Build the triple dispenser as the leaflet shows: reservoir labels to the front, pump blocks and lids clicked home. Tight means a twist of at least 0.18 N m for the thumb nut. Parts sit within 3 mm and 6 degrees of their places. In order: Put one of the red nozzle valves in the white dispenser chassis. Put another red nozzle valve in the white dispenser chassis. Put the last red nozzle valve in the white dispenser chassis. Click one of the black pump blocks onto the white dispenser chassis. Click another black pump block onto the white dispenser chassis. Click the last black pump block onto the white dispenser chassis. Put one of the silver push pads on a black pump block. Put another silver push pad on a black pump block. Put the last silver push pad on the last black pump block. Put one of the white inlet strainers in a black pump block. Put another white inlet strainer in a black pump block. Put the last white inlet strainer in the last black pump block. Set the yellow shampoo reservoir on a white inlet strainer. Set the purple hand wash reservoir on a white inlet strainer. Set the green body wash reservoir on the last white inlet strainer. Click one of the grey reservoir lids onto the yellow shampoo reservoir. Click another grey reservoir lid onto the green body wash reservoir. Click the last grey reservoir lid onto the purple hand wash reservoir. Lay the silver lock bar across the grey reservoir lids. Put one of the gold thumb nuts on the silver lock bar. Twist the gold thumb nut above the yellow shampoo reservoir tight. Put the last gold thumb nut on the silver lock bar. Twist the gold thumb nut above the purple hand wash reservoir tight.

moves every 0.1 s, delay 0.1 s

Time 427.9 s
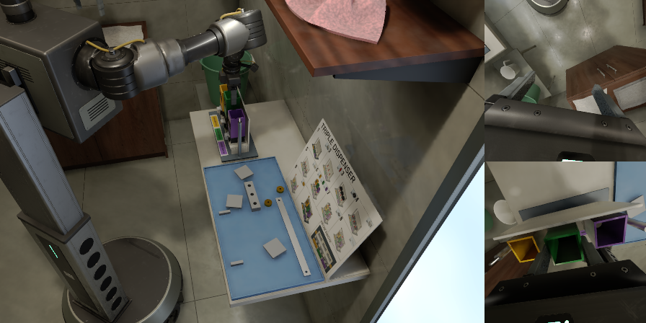C545 R492727559500600501522501402055e504628507 L352671626500600500412500547110e299586598

R500512500
R500511500
R500509500
R500507499
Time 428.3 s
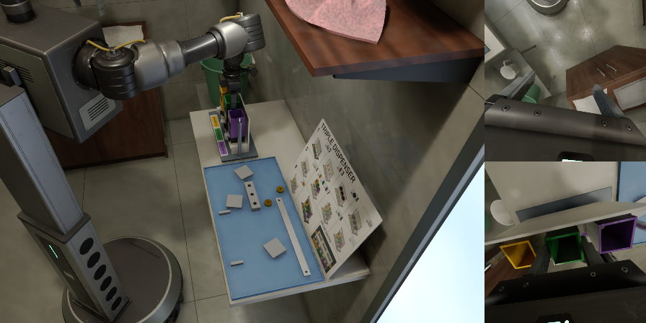C545 R492732560500600500522500402055e503631508 L352671626500600500412500547110e299586598

R500506499
R500504500
R500502500
hold
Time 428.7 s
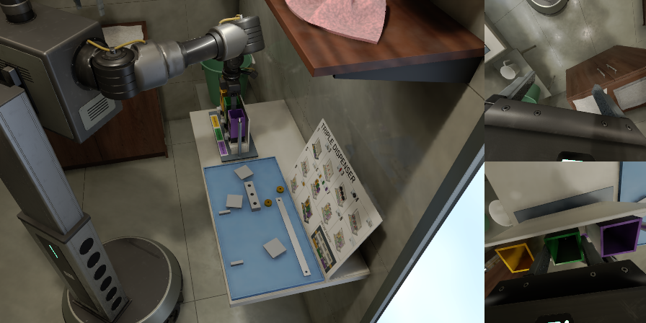C545 R492734559500600500522500402055e503633508 L352671626500600500412500547110e299586598

hold
R500500500
hold
hold
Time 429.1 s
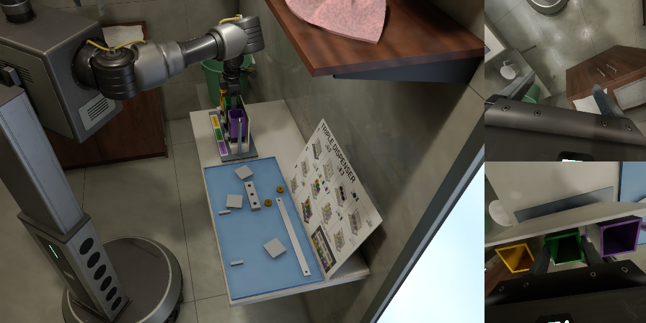C545 R492734559500600500522500402055e503633508 L352671626500600500412500547110e299586598

hold
R500500500500500500510
R500501500500500500507
hold
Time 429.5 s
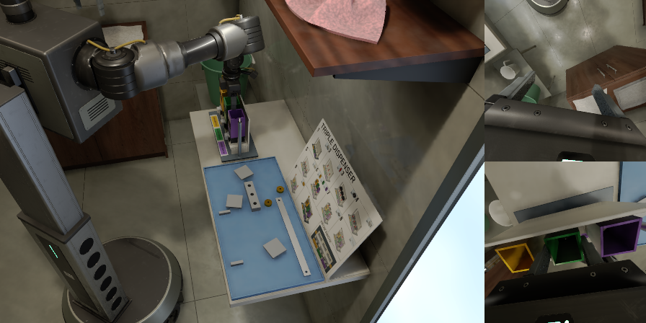C545 R492734559500600500522500402058e503633508 L352671626500600500412500547110e299586598

R500501500
hold
R500495499
R500488499
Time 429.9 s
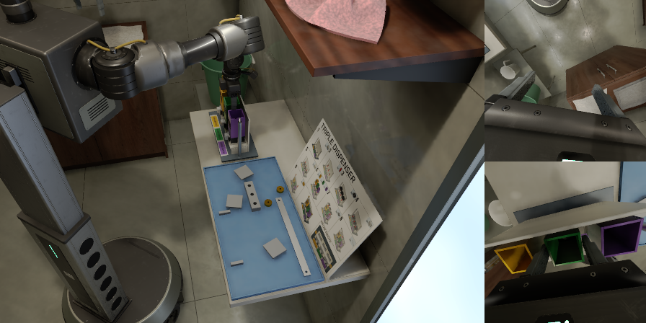C545 R492734559500600500522500402062e503633508 L352671626500600500412500547110e299586598

R499479499
R498472496
R494471484500498500500
R490475470500497500500
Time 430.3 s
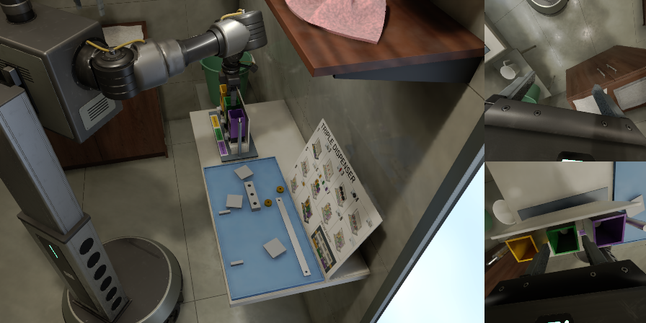C545 R492725558500600501522500402062e505628506 L352671626500600500412500547110e299586598

R489486456500495500500
R491498449500494500500e518496466
R494511447499493501500e517503466
R498521449499492501500
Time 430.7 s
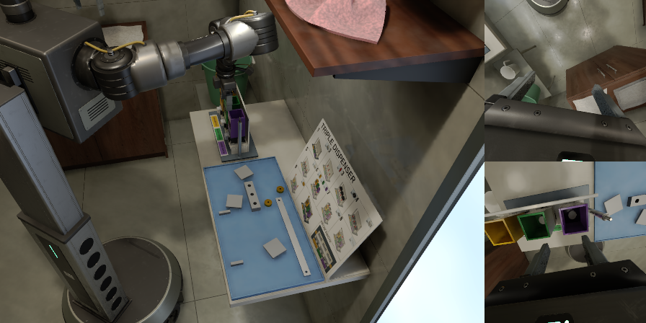C545 R488720543501600501528501404062e512623494 L352671626500600500412500547110e299586598

R501528452499492500500
R505531454500492500504
R508533458500493500500
R512535459500493500500
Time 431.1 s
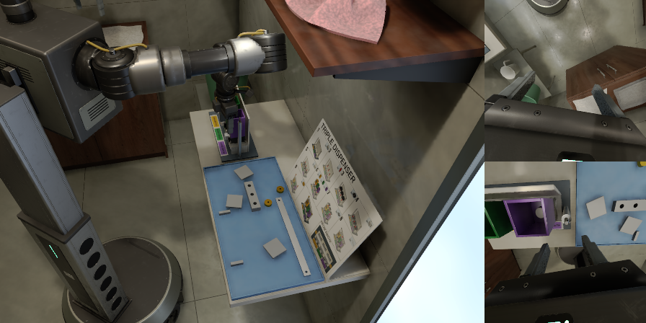C545 R488731523500600500539500408062e517630480 L352671626500600500412500547110e299586598

R516537463500492500500
R520539466500492500500e504516472
R524538473500493500500e502518474
R527537479500494500500e500522476
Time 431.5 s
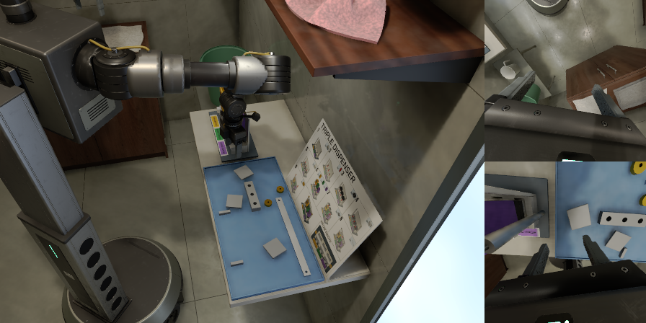C545 R495748505500600500550500414066e520638467 L352670625500600500412500547110e299586598

R524534485500496500500
R518530491
R510521496
R504514499
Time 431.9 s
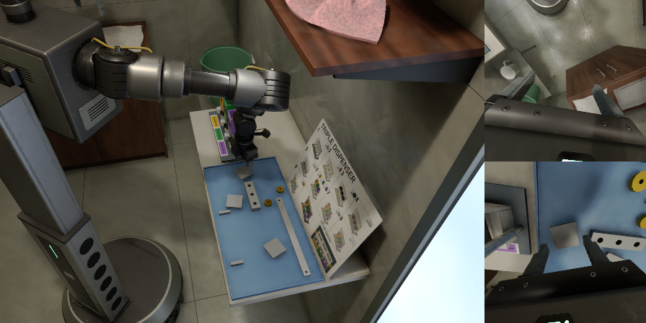C545 R504762500500600500554500416066e519646460 L353671625500600500412500547110e299586598

R500507500
hold
hold
R499502501
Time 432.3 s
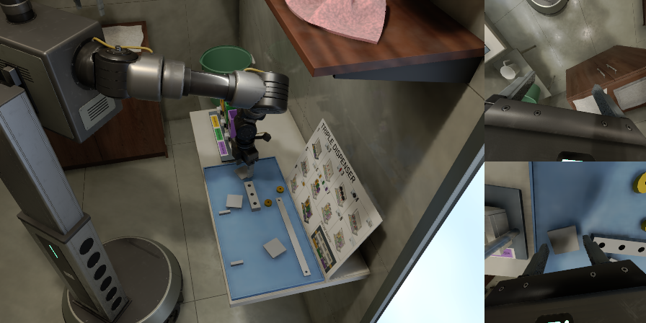C545 R504764500500600500554500416066e519648461 L352671626500600500412500547110e299586598

R498506502
R498509502
R499509501
R499507501
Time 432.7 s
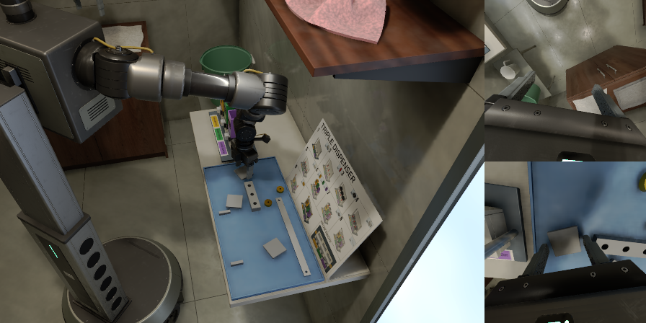C545 R504767500500600500554500416066e518650462 L352671626500600500412500547110e299586598

R500505500
R500503500
hold
hold
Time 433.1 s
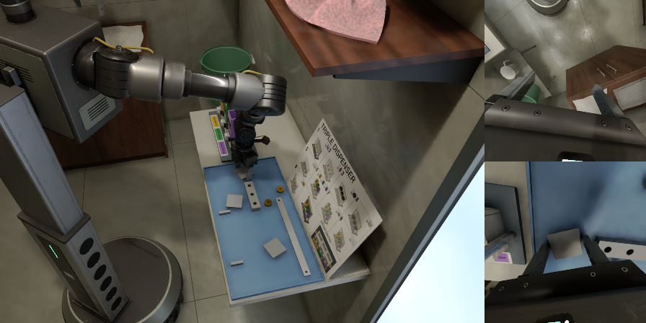C545 R504769500500600500554500416066e518651463 L352671626500600500412500547110e299586598

R500500500500500500478
hold
hold
hold
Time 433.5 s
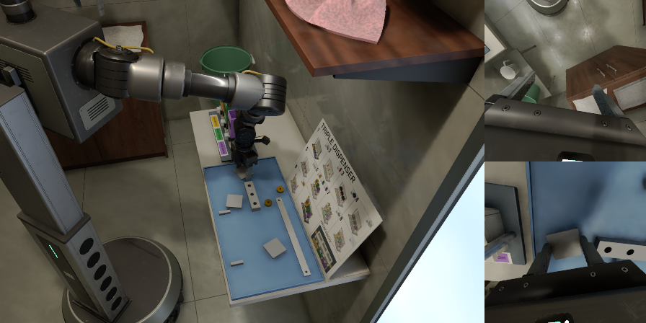C545 R504769500500600500554500416055e518652463 L352671626500600500412500547110e299586598

R500498500
R499493500
R498486500
R491477503
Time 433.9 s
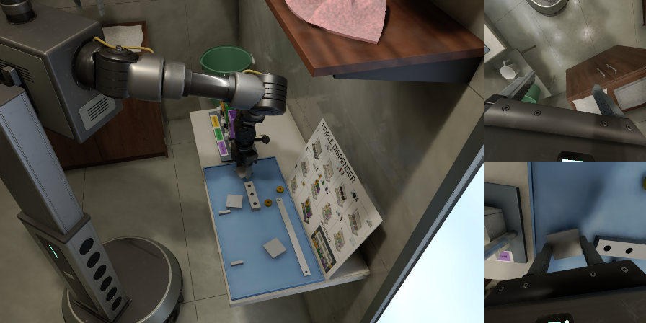C545 R503767501500600500554500416055e518651463 L353671626500600500412500547110e299586598

R482470508500501500500
R473466516500503500500
R469465522500504500500e500485521
R467467528499505500500e497486533
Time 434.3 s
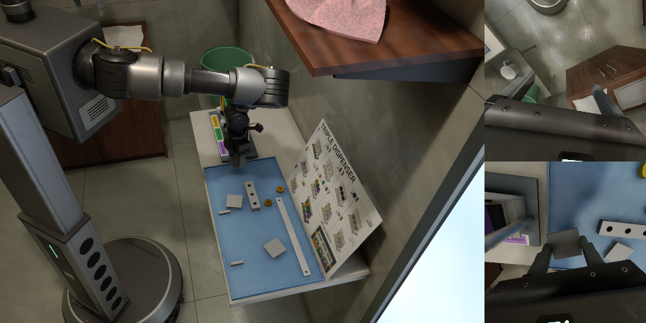C545 R495755505500600501552501414055e519646463 L353671625500600500412500547110e299586598

R469469531499505500500e494487538
R470470536499506500500
R473472538500506501500
R474473539500505501500
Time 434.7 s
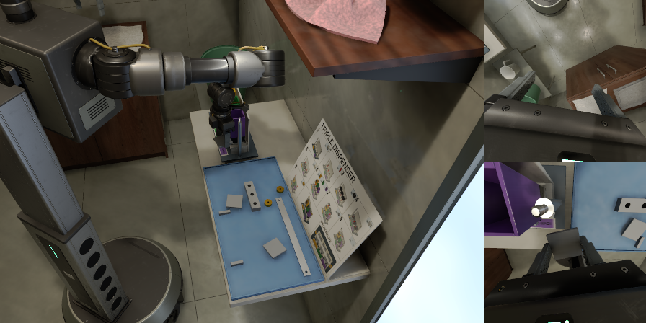C545 R484743517501600500546500411055e517640477 L352671626500600500412500547110e299586598

R477474541500505500500
R480475544500506500500
R483477545500506500500
R486477548500506500500e479484538
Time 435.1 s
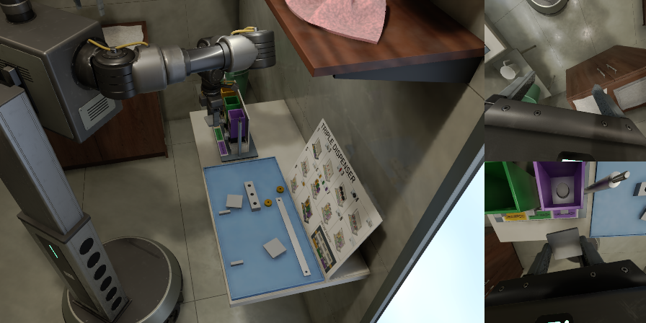C545 R474731536500600500537501407055e511635494 L352671626500600500412500547110e299586598

R491478549500505500500e478484537
R499480550500505500500e479487532
R506484549500506500500e479489528
R516487549501506500500
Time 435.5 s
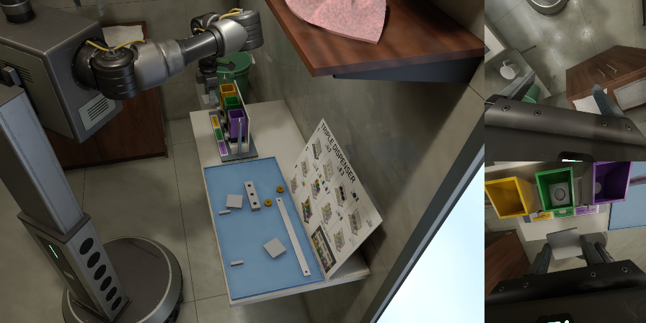C545 R472723557500600500530500405055e503629509 L352671626500600500412500547110e299586598

R524492547501505500500
R528497540501504499500
R529502532501503499500
R524508522
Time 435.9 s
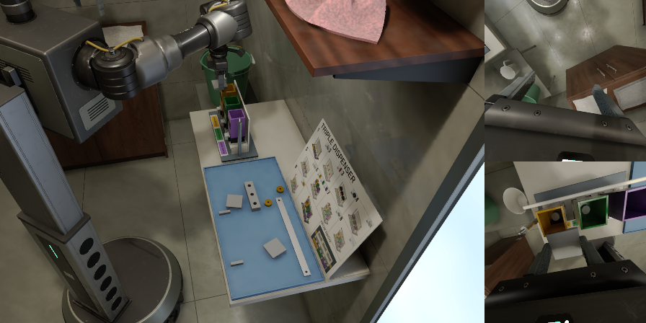C545 R480720573500600500524500403055e494627519 L352671626500600500412500547110e299586598

R518512514
R509512506
R503510502
R500507499
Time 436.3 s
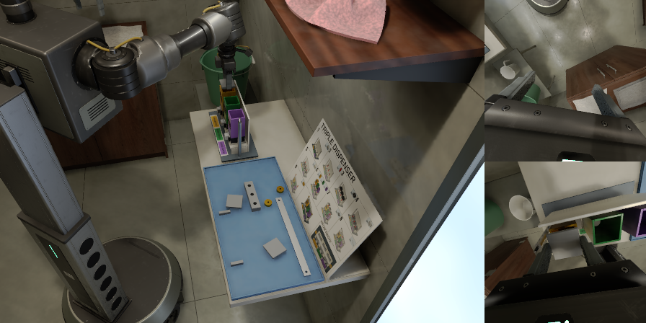C545 R487724580500600501523501403055e489630523 L352671626500600500412500547110e299586598

R500503499
hold
hold
R500501500499501500500
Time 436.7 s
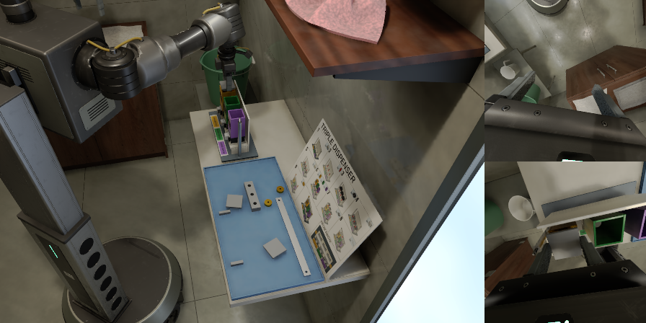C545 R487725580500600501523501403055e489632523 L352671626500600500412500547110e299586598

R500503500
R500505500500501500500
R500507500
R500509500
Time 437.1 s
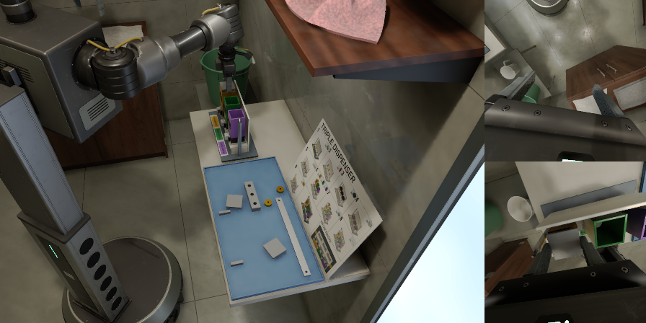C545 R487727580500600500521500402055e488632524 L352671626500600500412500547110e299586598

R500510499
R500510499
R500511499
R500507499
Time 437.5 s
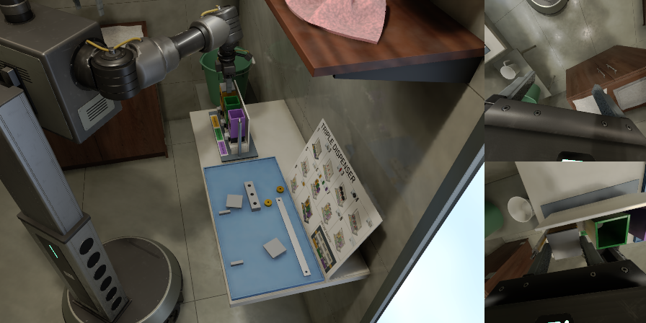C545 R487728580501600501521501402055e488634524 L352670625500600500412500547110e299586598

R500502500
R500501500
hold
hold
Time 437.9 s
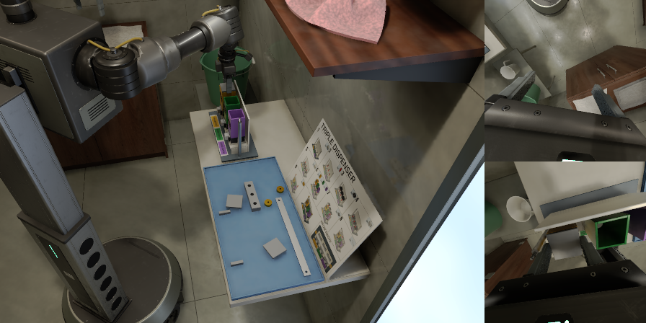C545 R487728580500600500521500402055e488634524 L352671626500600500412500547110e299586598

hold
R500501500500500500510
R500501500500500500507
hold
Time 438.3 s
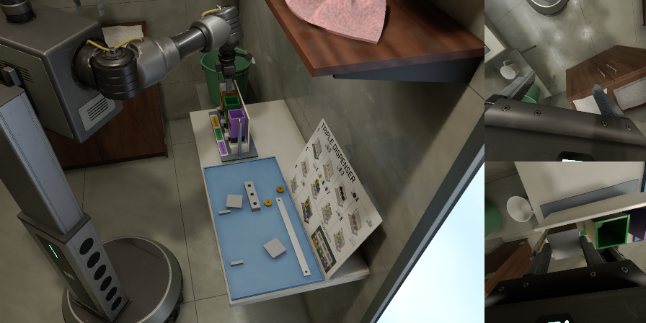C545 R487728580500600500521500402055e488634524 L352671626500600500412500547110e299586598

hold
R500498500
R500492500
R499486498
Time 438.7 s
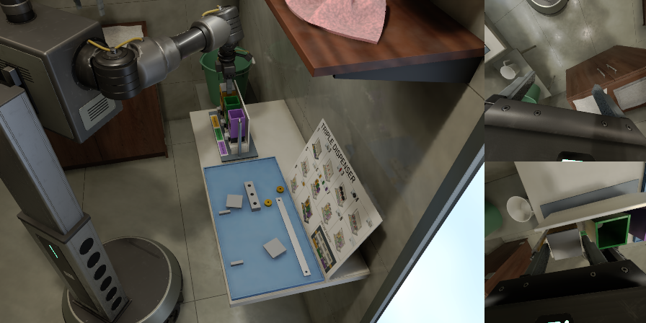C545 R487728580500600500521500402062e488634524 L352671626500600500412500547110e299586598

R495481490
R491479479500499500500
R489481463e529482472
R491486450500498500500
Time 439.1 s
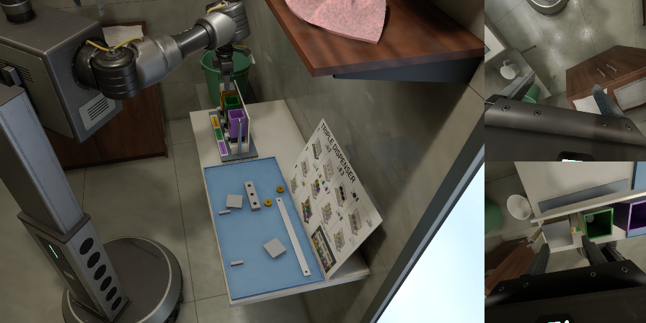C545 R485720575501600500522500402062e493629520 L352671626500600500412500547110e299586598

R496493443500497499500
R501499442500497499500e529489460
R506503442500497499500e526490459
R509505442499496500500e524495458
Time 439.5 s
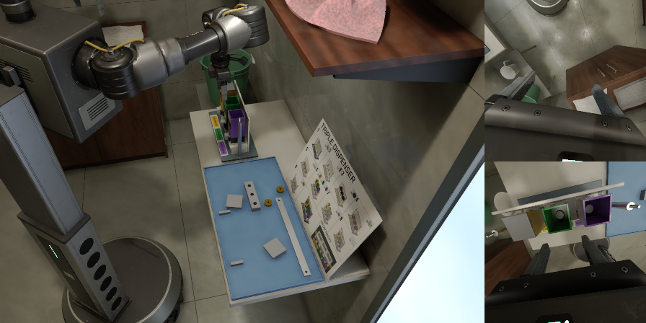C545 R483718552502600502526501403062e506624504 L352671625500600500412500547110e299586598

R512507443499496499500
R515509444500496499500
R516511443500496499500
R517510445500496499500
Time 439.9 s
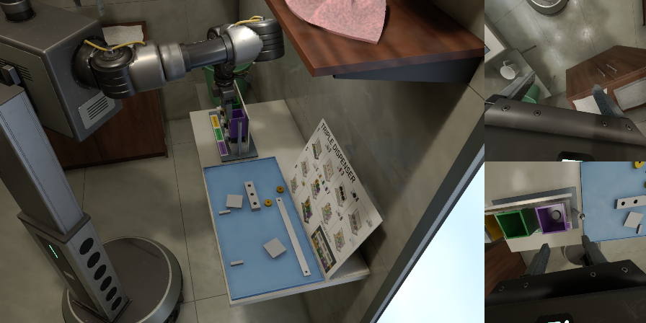C545 R488720531504600502530500405062e515623485 L352671626500600500412500547110e299585598

R518511445500496499500
R518511446500496499500
R518512447500496498500
R519513446500496498500
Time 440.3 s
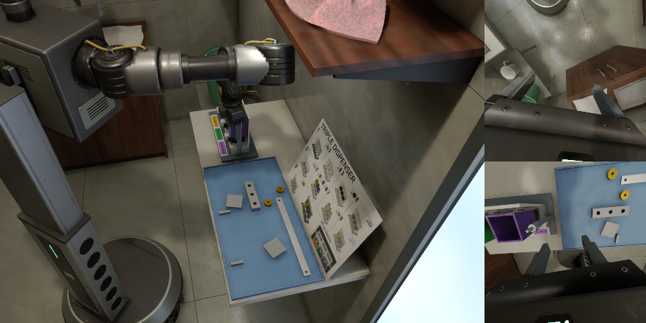C545 R496725506505600503537500407062e521627462 L352671626500600500412500547110e299585598

R520513447500496499500
R520513447501496499500
R520514447501496499500
R521514447501496498504
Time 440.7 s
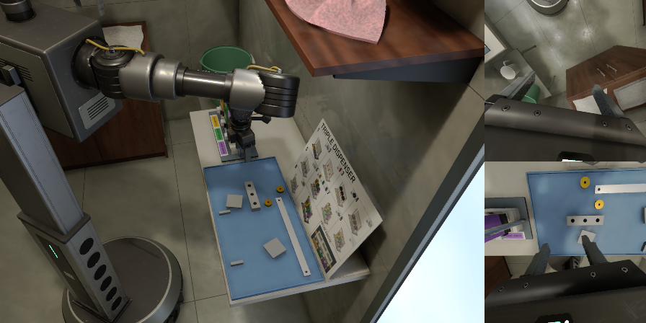C545 R504731484507600504542500409062e520630436 L353671626500600500412500547110e299585598

R521514448500496498500
R520516448500497498500
R520516449501497499500
R521517448501496499500
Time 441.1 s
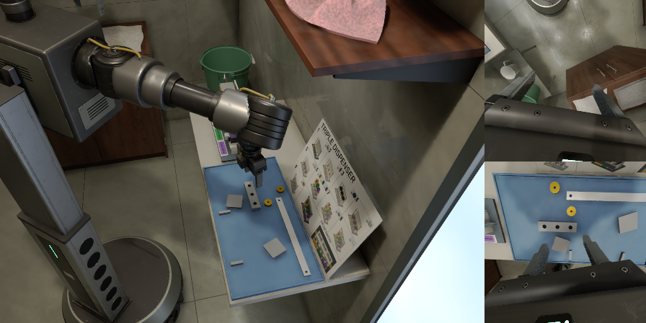C545 R511736465509600504546500411066e512631412 L352671625500600500412500547110e299585598

R521518448501496498500e477498462
R520519450501496498500e482496472
R519520451501496499500e488494484
R519522451501496499500e497491495
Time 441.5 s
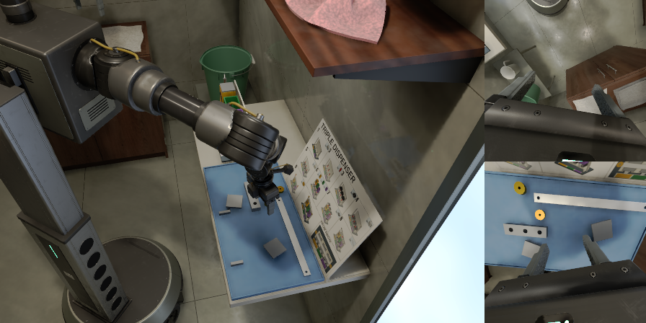C545 R520745441510599506552500414066e503630396 L352671625500600500412500547110e299586598

R518525453501497498500e505494505
R516527458e512498515
R512528467500499499500e516506521
R508527478e514513523
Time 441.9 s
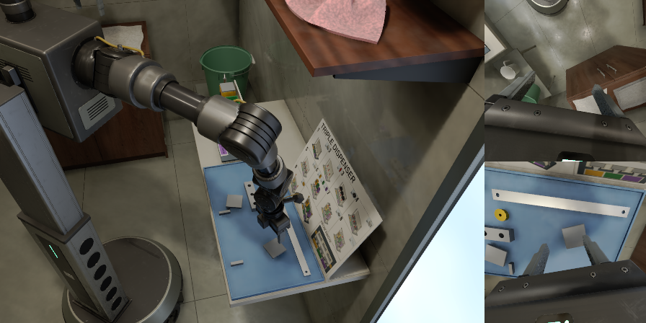C545 R527754424511599508555500416066e504627398 L352671626500600500412500547110e299585598

R503521489e511514517
R501513497
R499506500
hold
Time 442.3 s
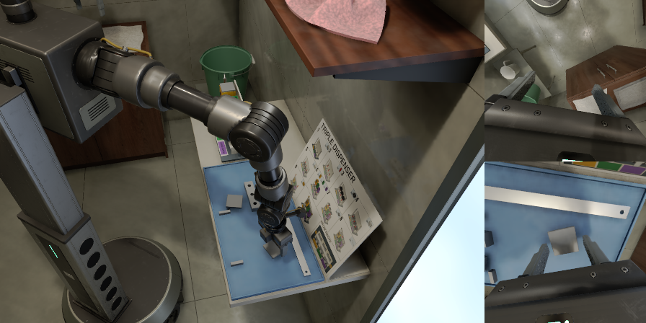C545 R529764418511599508555500417066e509633406 L353671626500600500412500547110e299586598

hold
hold
R498503501
R497507501
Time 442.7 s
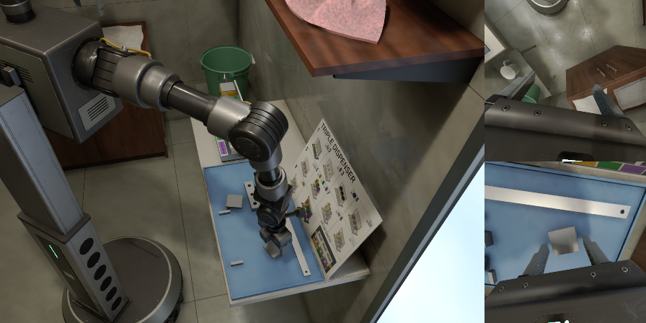C545 R529764418512599508555500417066e509633406 L352671626500600500412500547110e299586598

R498509501
R499509501
R500507500
R499506500
